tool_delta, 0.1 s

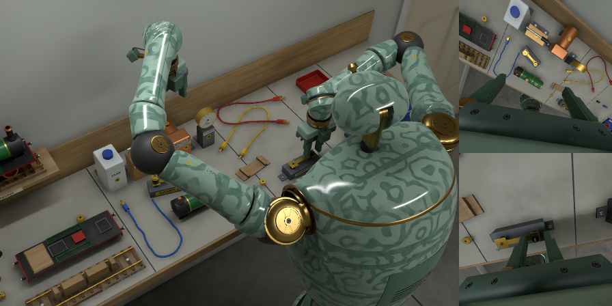R 273 1321 1189, 0 100 0, 83 0 56, 32. L -137 1063 1105, 0 100 0, 60 0 80, 110. Base. Camera 1380, 2 75 66, 100 -2 0

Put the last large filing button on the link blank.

R505508473500500507500 B500500500
